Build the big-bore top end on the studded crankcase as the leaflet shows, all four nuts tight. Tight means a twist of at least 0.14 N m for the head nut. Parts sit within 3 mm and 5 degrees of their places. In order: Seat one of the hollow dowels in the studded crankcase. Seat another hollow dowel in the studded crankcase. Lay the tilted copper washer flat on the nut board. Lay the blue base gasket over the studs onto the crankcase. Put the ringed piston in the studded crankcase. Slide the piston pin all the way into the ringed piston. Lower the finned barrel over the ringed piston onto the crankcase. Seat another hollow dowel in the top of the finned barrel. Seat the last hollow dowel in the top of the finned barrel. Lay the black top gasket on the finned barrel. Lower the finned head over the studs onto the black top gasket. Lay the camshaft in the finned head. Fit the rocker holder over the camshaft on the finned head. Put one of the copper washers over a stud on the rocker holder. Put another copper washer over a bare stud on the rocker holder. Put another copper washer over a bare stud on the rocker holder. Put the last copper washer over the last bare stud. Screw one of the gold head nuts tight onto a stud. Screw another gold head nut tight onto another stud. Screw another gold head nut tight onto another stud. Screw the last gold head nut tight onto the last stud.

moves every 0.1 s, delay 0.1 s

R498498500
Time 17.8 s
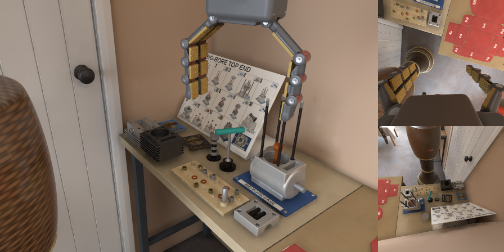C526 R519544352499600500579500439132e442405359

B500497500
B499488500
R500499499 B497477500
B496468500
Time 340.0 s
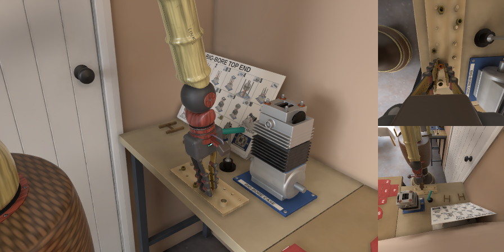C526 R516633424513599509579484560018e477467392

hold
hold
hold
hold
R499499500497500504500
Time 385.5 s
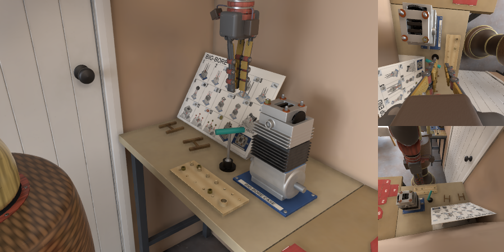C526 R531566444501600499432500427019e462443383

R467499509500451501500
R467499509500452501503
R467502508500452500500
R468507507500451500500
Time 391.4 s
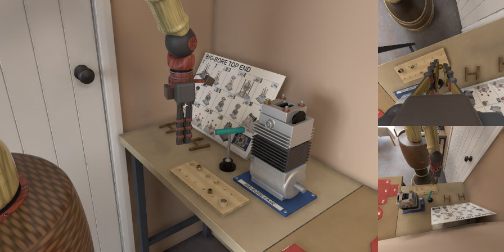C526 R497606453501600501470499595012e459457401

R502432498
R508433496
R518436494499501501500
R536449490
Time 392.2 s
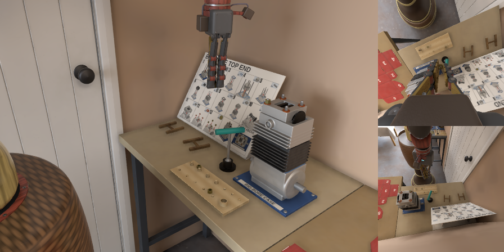C526 R522564446499600500474499596012e456441383

R565498481
R565498481500501499500
R564499481500502499500
R562500483
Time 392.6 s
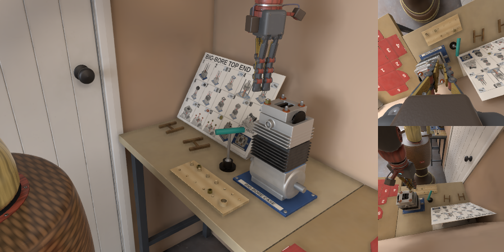C526 R554564438499600500476500597012e476451384

R556500485
R541504489
R524507493500501498500
R509504497
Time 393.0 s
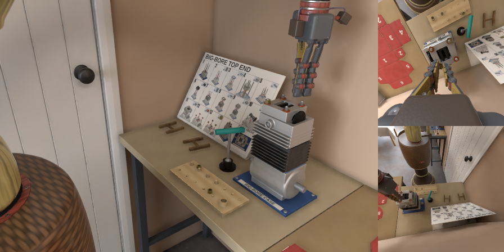C526 R573566433499600500476500597012e486459384

R501499499
R498499499500500500500
hold
hold
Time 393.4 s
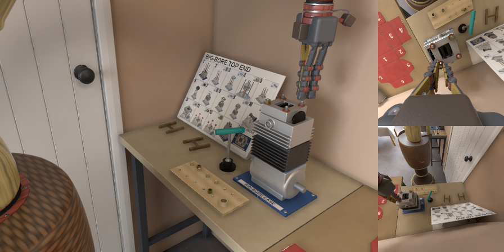C526 R574567433500600500477500597012e488461384

R498500500
R497501501
R497505501
R498509500
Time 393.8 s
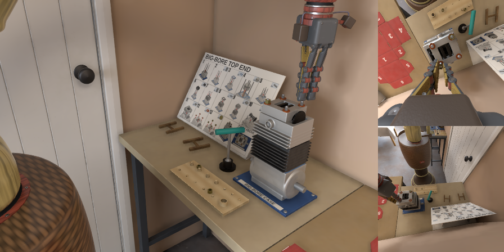C526 R574568433500600500477500597012e488461384

R498507499
hold
R499500499
hold
R499500499500504500500
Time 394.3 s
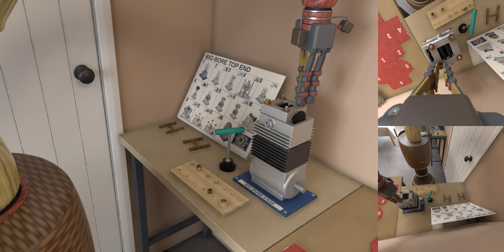C526 R574570433500600500477500597012e489462384

R499500499500524500500
R499500499500546500500
R499500499500557500500
R499500499500559500500
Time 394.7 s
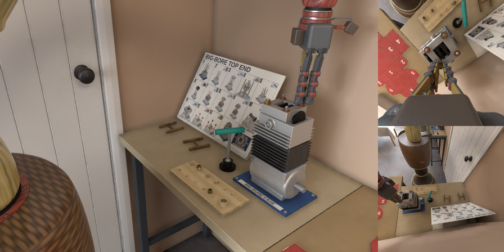C526 R574570433500600500523500597012e489462384

R499500499500559500500
R499500499500558500500
R498500499500558500500
R498500499500559500500
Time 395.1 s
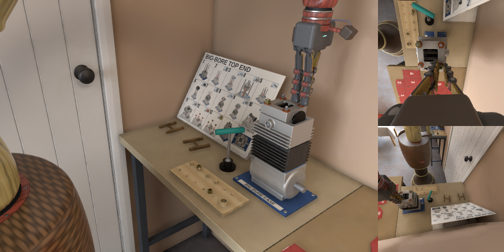C526 R574570433500600500589500545012e489463384

R498500499500559500500
R498500499500559501500
R498500499500559501500
R498500499499559500500
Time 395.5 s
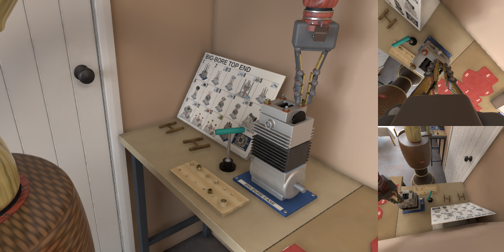C526 R574570433499600500595501470012e489463384

R498500500499558500500
R498500500500558500500
R498500500500559500500
R498500500500559500500
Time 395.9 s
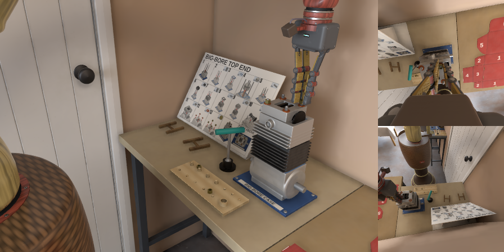C526 R574570433499600499538500408011e489463384

R498500500500559500500
R498500500500559499500
R498500501500559499500
R498500501500558500500
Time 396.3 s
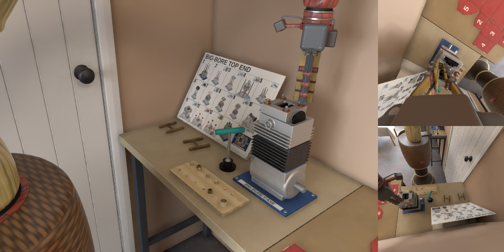C526 R574570432499600500443499418011e489463384

R499500501500558500500
R499500501500559500500
R499500500500559500500
R499500500500559500500
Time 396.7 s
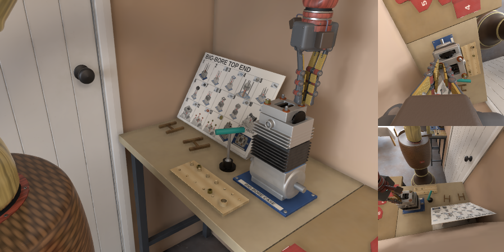C526 R574571433499600500402499480011e489463384

R499500500499559499500
R499500500499554500510
R499499500500534500507
hold
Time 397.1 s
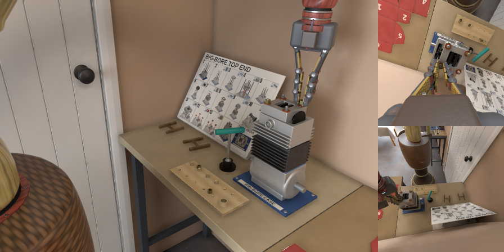C526 R574571433499600500424499565011e489463384

R499499500500502499500
hold
hold
R498497499500496500500
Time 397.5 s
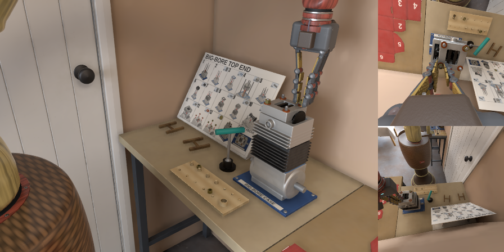C526 R574571433499600500427500569019e489463384

R498498499500476500500
R498498499500455500500
R498498499500445500500
R498498500501442500500
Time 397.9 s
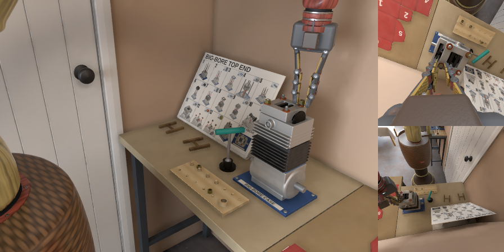C526 R574571433499600499408499539019e489463384

R498498500501442500500
R499498499500442500500
R499498499500442500500
R498499500500443500500
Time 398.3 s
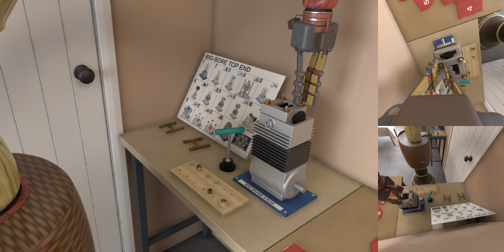C526 R574571433499600499416499445019e489463384

R498499500500443500500
R499498499501442500500
R499498499501442500500
R499498499500442500500
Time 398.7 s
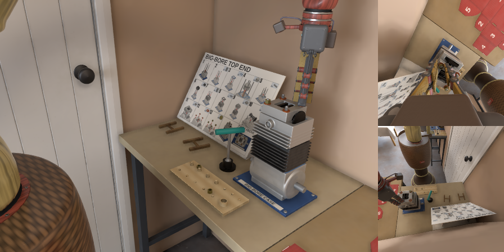C526 R574571433499600500488500401019e489463384

R498498500500442500500
R498498501500443500500
R498498500500443500500
R499498500501442500500
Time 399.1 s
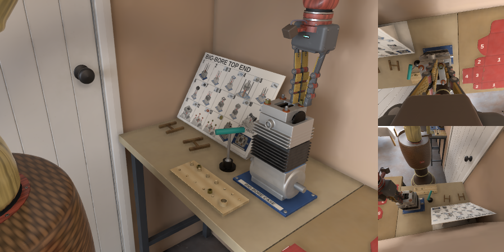C526 R574571433499600499560500420019e489463384

R499498499501442500500
R499499499500442499500
R498499500500442499500
R498498501500443500500
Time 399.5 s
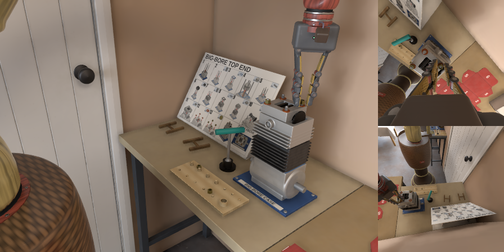C526 R574571433499600500600501505019e489463384

R498498500500443500500
R498498500501442500500
R498498500501442500500
R499498499500446500488
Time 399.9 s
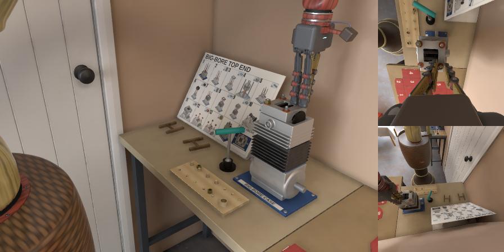C526 R574571433499600500569501573019e489463384

R498498499500467500500
R498498500500488500500
hold
hold
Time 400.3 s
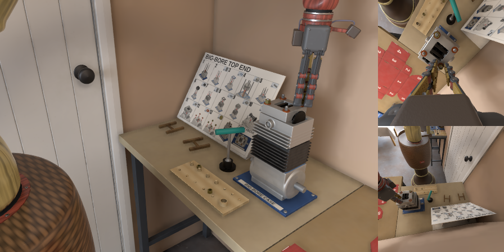C526 R574571433499600499523501597018e489463384

hold
hold
hold
hold
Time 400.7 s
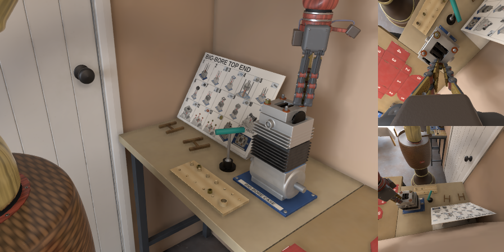C526 R574571433499600500523501597012e489463384

hold
R498498499500504500500
R498498499500524500500
R499498499500546500500
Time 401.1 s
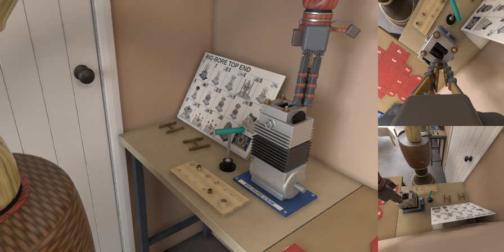C526 R574571433499600500526501597011e489463384

R498498499500556500500
R498498499499558500500
R498498499499558500500
R498498499499558500500
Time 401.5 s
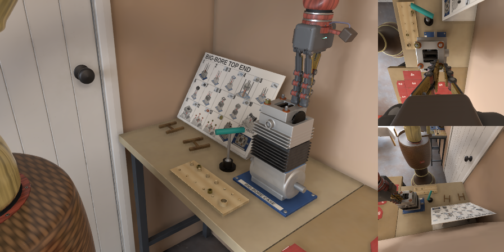C526 R574571433499600500586501552011e489463384

R498498499500557500500
R498498499500557500500
R498498500499558500500
R498498500499558500500
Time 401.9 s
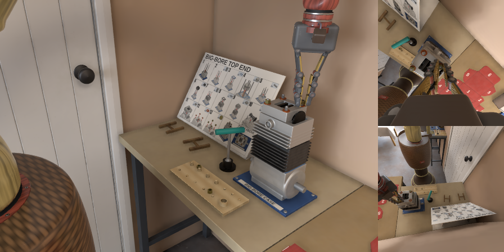C526 R574571433499600500595501468011e489463384

R498498500500558500500
R498498500500558500500
R498498500500557500500
R498498500500557500500
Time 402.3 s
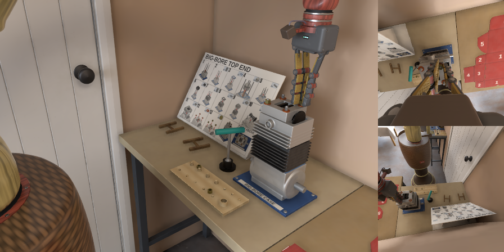C526 R574571433499600499536500407011e489463384

R498498500500558500500
R498498500500558500500
R498498501500558500500
R499498501499558500500
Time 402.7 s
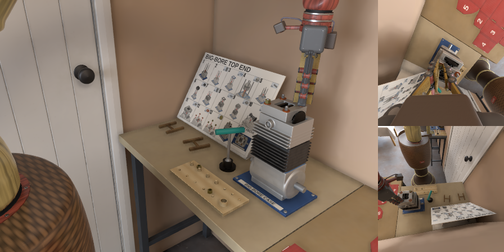C526 R574571432499600500452499412011e489463384

R499498501499558500500
R499498500500557499500
R499498500500557499500
R499498500500558500500
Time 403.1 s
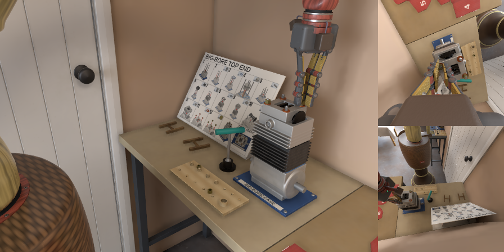C526 R574572433499600500402499481011e489463384

R499498500500558500500
R499498500499554499510
R499498500499533500507
R499498500500512500500
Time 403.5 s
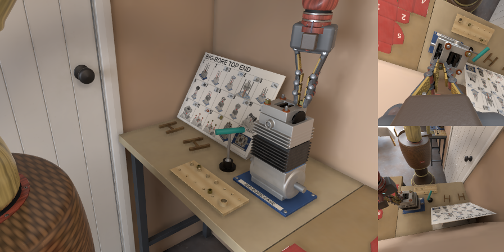C526 R574572433499600500421500561011e489463384

hold
hold
hold
R498498499
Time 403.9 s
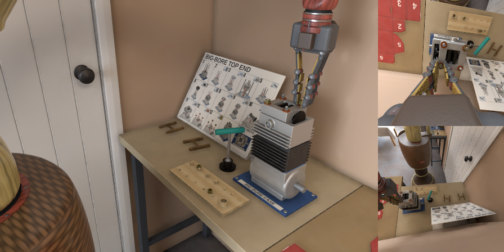C526 R574572433499600500428499569018e489464384

hold
hold
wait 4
R497498500
R496498500
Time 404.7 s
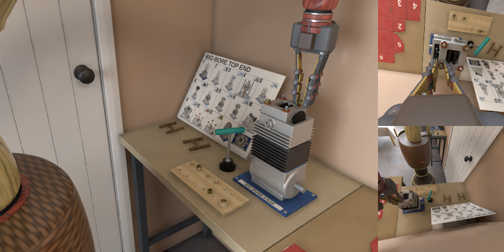C526 R574572433499600500428499569019e489463384

hold
hold
hold
R499498500500476500500
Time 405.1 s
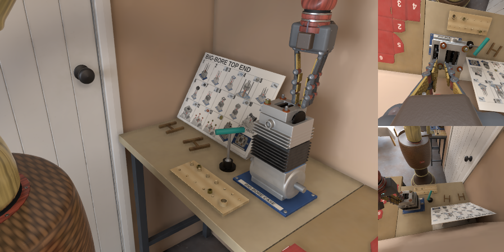C526 R574572433499600500428500569019e489463384

R498497500500451500500
R498497500500443500500
R498498499501443500500
R499498500501442500500
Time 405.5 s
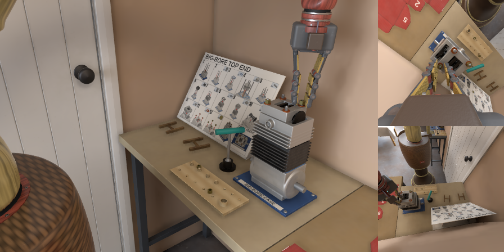C526 R573571433499600499400499508019e488463384

R499498499500442500500
R498498499500442500500
R498498499501442500500
R499498500501442500500
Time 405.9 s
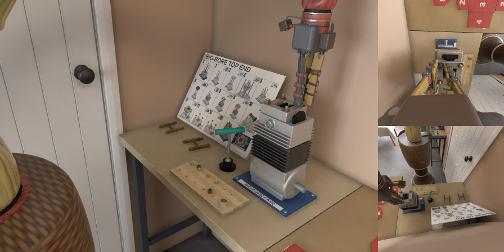C526 R574571433499600499430499429018e489463384

R499498500500443500500
R498498500500443500500
R498498500500442500500
R499498499501442500500
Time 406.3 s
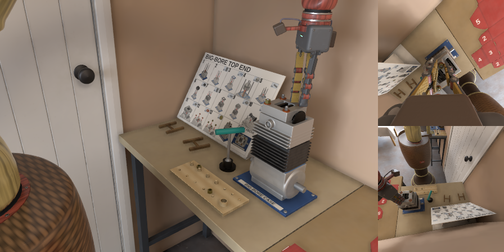C526 R574571433499600499520500402018e489463384

R499498499501442500500
R499498499500442499500
R498498500500442499500
R498498501500443500500
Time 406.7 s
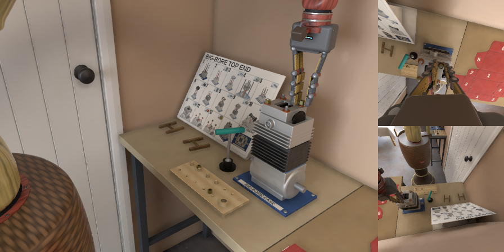C526 R574571433499600500588500453019e488463384

R498498500500443500500
R499498500500442500500
R498498499500442500500
R498498500501442500500
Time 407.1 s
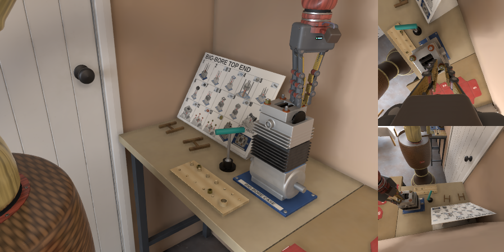C526 R574571433499600499596501527018e489463384

R498498500501443500500
R498498500500443500500
R498498499500446500488
R498498500500466500500
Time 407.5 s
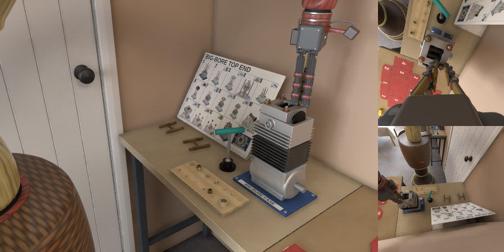C526 R574571433499600499533501594019e489463384

hold
hold
hold
hold
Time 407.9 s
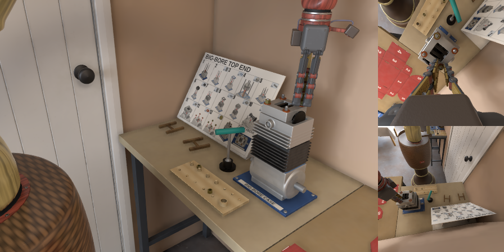C526 R574571433499600499524501597014e489463384

hold
hold
R498498499500503499500
R498498499500524499500
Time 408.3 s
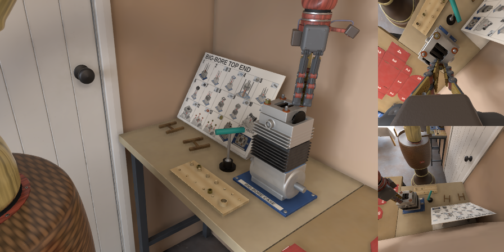C526 R574571433499600499525501597012e489463384

R498498499500546500500
R498498499500556501500
R498498499500558500500
R497498499500558500500
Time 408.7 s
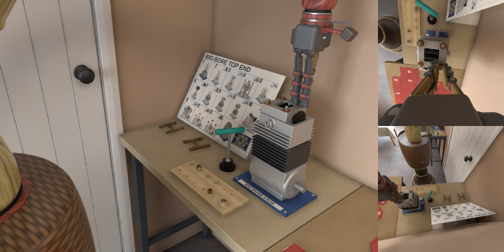C526 R574571433499600500579501561012e488463384

R497498499500558500500
R497498499500558501500
R496498499500559501500
R496498499500559501500
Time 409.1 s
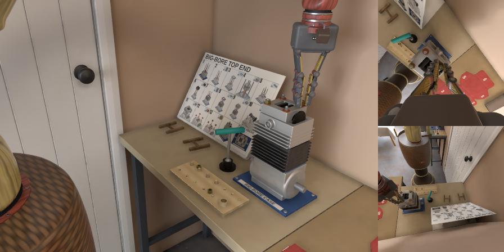C526 R574571433500600500595500468012e488463384

R496498499500558501500
R495498499500558501500
R495498500500558501500
R495498500500558501500
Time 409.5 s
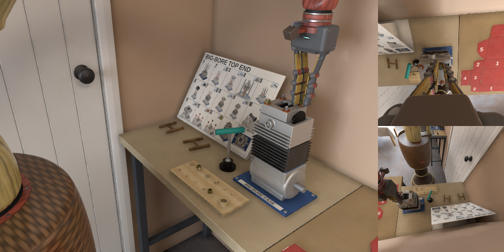C526 R574572433500600500537500407012e488463384

R496498500500558501500
R496498501500559501500
R496498501500559501500
R496498501500558500500
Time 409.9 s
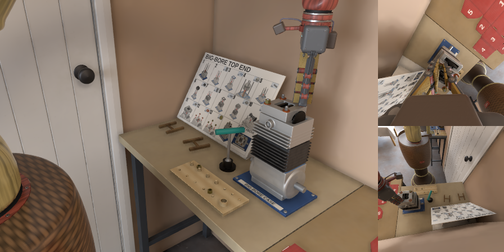C526 R574572432500600500452499412012e488463384

R496498501500558500500
R496498501500558501500
R497498501500558501500
R497498501500558500500
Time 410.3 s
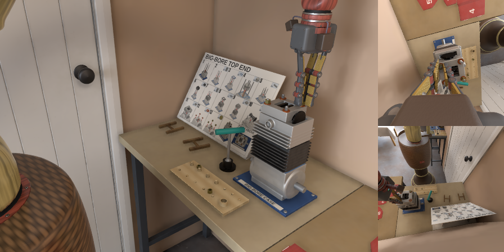C526 R574572433499600499405499470011e488463384

R497498501500559500500
R497498501500559500500
R497498501500554500510
R497498500500534500507
